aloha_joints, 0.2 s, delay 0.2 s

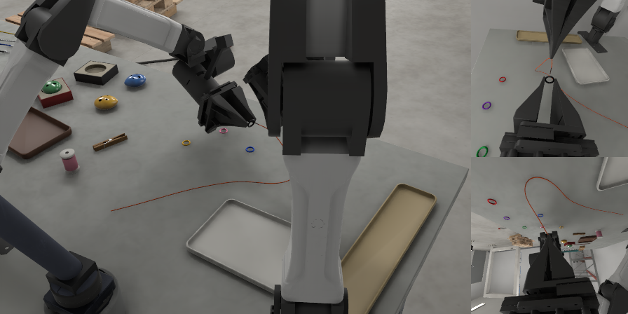R joints 22 2 111 39 61 -47, 380 -114 107, 21 61 -77, -96 26 -6, 0. L joints 25 47 78 50 24 94, 405 -52 96, -35 -85 -40, -92 40 -3, 17. Camera -245 -390 576, 69 39 -61, 46 -89 -5
[0.436, 0.816, 1.353, 0.874, 0.412, 1.641, 0.23, 0.377, 0.033, 1.931, 0.677, 1.062, -0.823, 0.00]

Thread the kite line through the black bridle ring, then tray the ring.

[0.436, 0.816, 1.353, 0.874, 0.412, 1.641, 0.20, 0.390, 0.065, 1.917, 0.656, 1.077, -0.803, 0.00]
